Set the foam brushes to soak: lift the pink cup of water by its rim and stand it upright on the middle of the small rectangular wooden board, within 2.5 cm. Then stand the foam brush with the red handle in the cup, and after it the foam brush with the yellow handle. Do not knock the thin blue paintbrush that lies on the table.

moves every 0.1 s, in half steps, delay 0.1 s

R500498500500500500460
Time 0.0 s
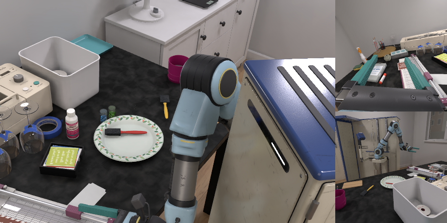C538 R460692391403508524525534591080e533611423

R501498510
R501498524
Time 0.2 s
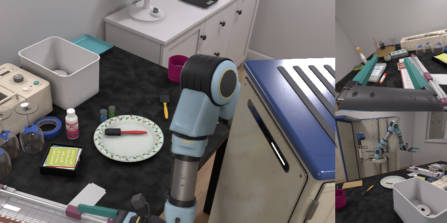C538 R460692392403508524525534591067e534611424

R498498546502504498500
R498496570503508494500
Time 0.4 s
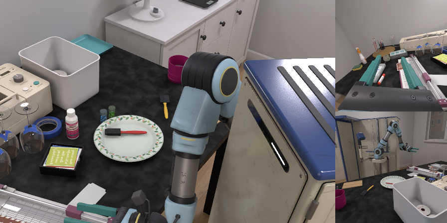C538 R460692397403508525526534591049e535610426

R497496592505514491500
R497496604510520487500
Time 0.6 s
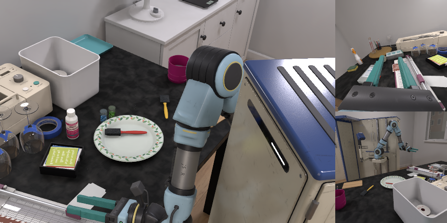C538 R459691406405511529531531590040e538607429

R499498607512526483500
R502498601512530481500
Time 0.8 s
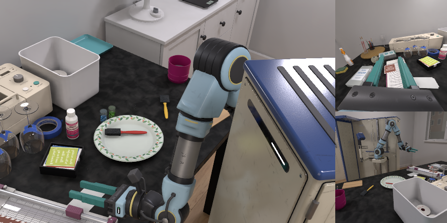C538 R459691418409515539541525588040e542605433

R500498597513530479500
R503498593509530479500
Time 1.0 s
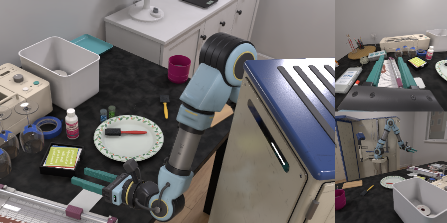C538 R459691429415520549552517583040e545603435

R505500591507530477500
R505500591507530475500
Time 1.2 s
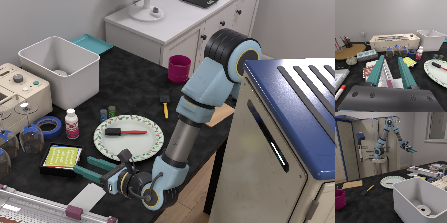C538 R459691439423525559563510577040e547602437

R507500593505528474500
R509500596503528474500
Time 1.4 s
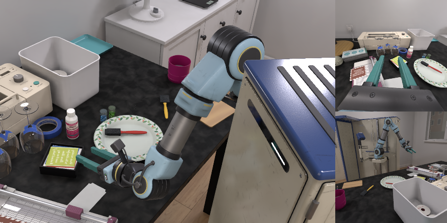C538 R460691449433531567571502570040e549601439

R508500598499528472500
R510500598497528471500
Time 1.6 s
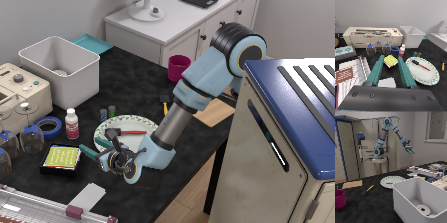C538 R461692460444538574578494562040e550601441

R514500602495526471500
R516504603493526473500e502500534
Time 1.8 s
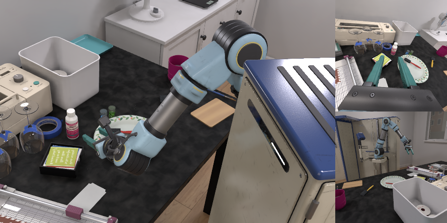C538 R462692471456544578583486554040e550601444

R518504605489524473500
R519504607487524474500
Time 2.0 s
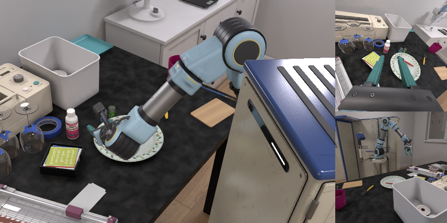C538 R464692483468551580586479547040e550601448

R521502607485522476500
R523504608483520478500
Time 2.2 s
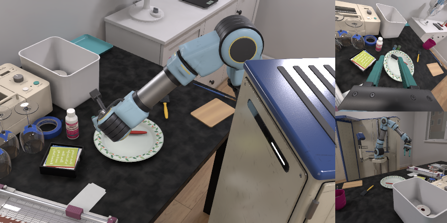C538 R466693495480558579587474541040e550601451

R523504606480518479500
R525504606480518481500
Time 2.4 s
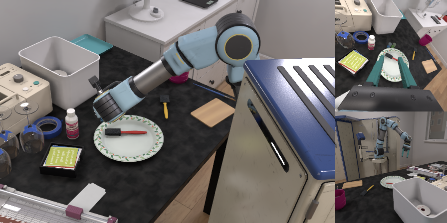C538 R469693506491565575588470537040e550602455

R528506604479516487500
R528506604479514489500
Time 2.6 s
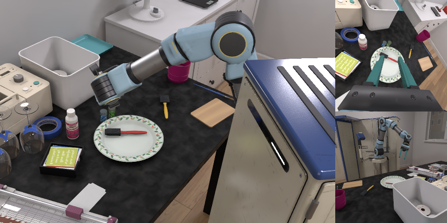C538 R472694518499571570589468534040e549603460

R530506602479512491500
R532506601478512495500
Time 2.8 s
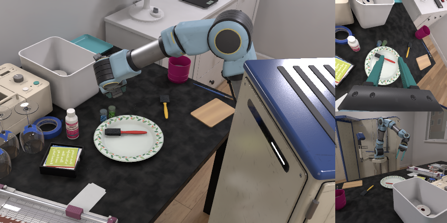C538 R475695530505577564589468532040e548604466

R534506601478510499500
R534508601480508502500
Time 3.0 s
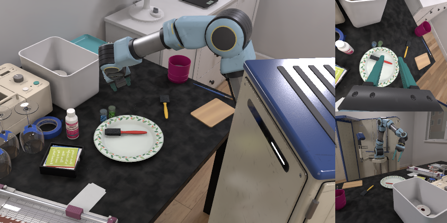C538 R479696541508582557590470531040e549606471

R536508599483508504500
R539508597485506506500e517518562
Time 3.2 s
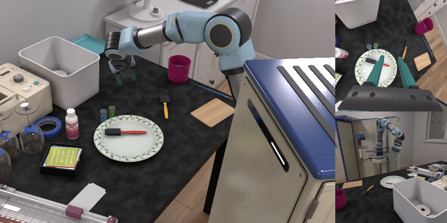C538 R483697552508586551591473530040e550608478

R541508598487506508500
R545508598487506508500
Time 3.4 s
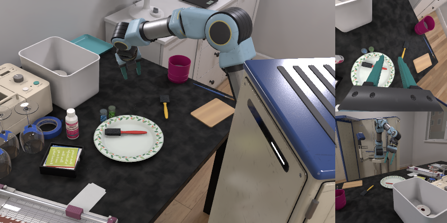C538 R488698563507588546593477530040e552610485

R545508596491504511500
R547510596494504513500
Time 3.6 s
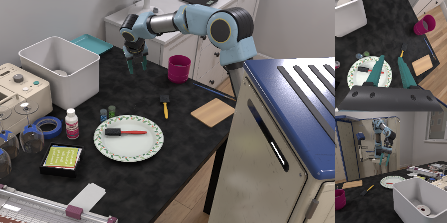C538 R493699574504590543594482529040e554612491

R549510597496502514500
R551510595500502514500
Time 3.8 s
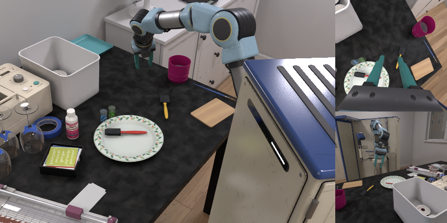C538 R498700584500591541595487528040e558615497

R553510593502504514500
R551512591504504515500
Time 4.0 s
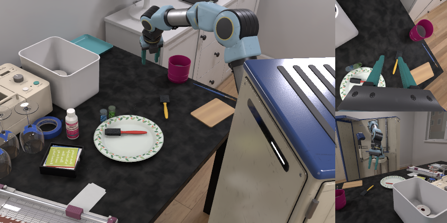C538 R504701595496591542596492527040e561617502

R551516593506502513500
R549518591511502511500
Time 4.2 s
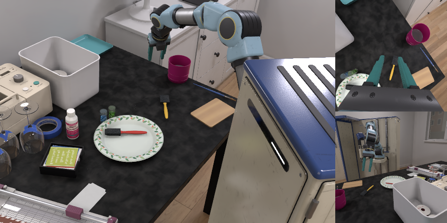C538 R510703605492590543597496526040e565621507

R546522588511502509500
R540526585509502507500
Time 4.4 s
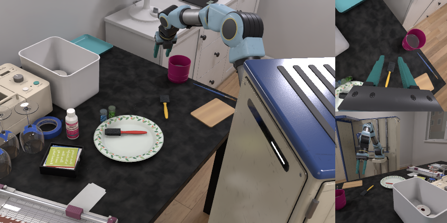C538 R515706615490588547597498525040e567624512

R536534585507502505500
R533538581
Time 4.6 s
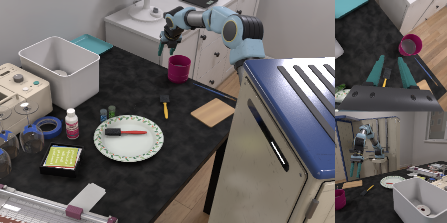C538 R519709624488586549597500524040e569630517

R527538574504500502500
R522538565
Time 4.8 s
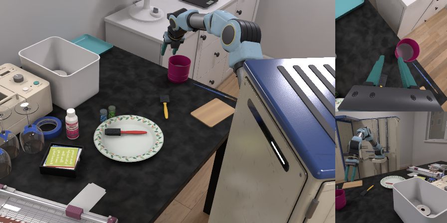C538 R522714632488586550597500524040e570637523

R514530548
R509520529
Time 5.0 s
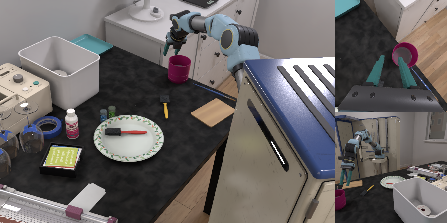C538 R524718638488586550597500524040e570643527

R504510515
hold
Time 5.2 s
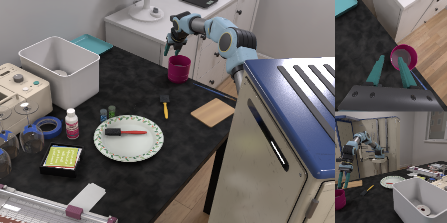C538 R525719640488586550597500524040e570645529

R500498500
hold
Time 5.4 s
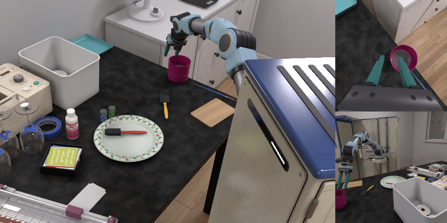C538 R525719640488585551597500524040e570645529

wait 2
R500496498
R500494498
hold
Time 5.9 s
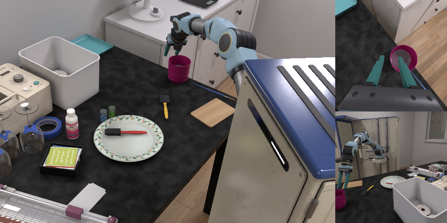C538 R525719640488585551597500524040e570645529

hold
hold
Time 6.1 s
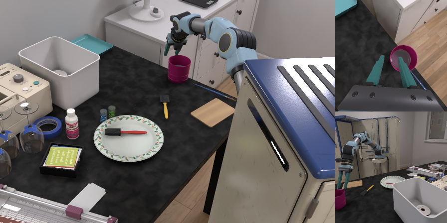C538 R525719640488585551597500524040e570645528

R500504500
R498514502
R497526506
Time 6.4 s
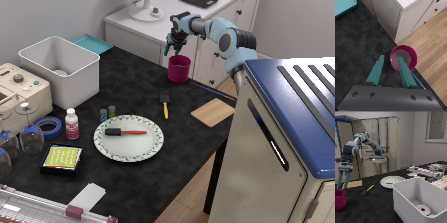C538 R525720640488585551597500524040e570646529

R497536510
R497546512
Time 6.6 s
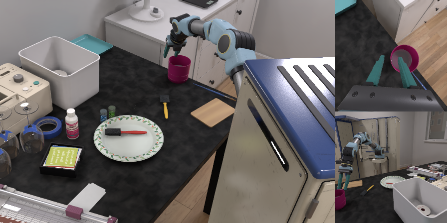C538 R524723641488585551597500524040e569649530

R494552513
R494548513
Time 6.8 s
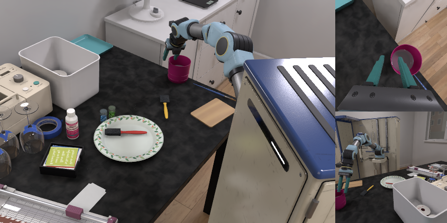C538 R524729643488585550597500524040e568653532

R497542510
R499528508
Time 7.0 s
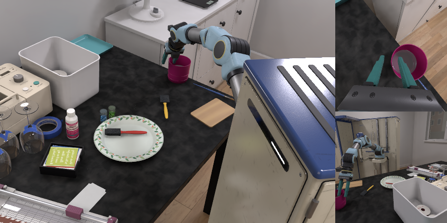C538 R523734644488586550597500524040e567657534

R500518504
hold
